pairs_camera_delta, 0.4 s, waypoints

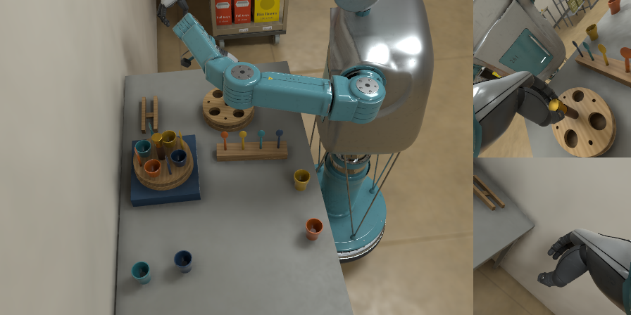R -218 -488 1631, 2 58 81, -98 17 -10, 44, tips 15 17 125, 21 76 126, 5 76 125. L -30 -235 1445, 2 58 82, -100 -6 8, 24, tips 17 -27 124, 21 -66 126, 4 -65 125. Base. Camera 1170, -2 -59 -81

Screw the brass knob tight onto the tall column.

R: position x=+0 y=+0 z=+0 grip=+1 thumb thumb_x=+0 thumb_y=+0 thumb_z=+0 index index_x=+0 index_y=+0 index_z=+0 middle middle_x=+0 middle_y=+0 middle_z=+1 | L: position x=+0 y=+0 z=+1 rotation rx=-0.4 ry=+2.0 rz=+3.0 grip=-15 thumb thumb_x=-2 thumb_y=-15 thumb_z=-4 index index_x=+0 index_y=+12 index_z=-4 middle middle_x=+0 middle_y=+3 middle_z=-1 | base forward=+0 left=+0 turn_left=+0.0
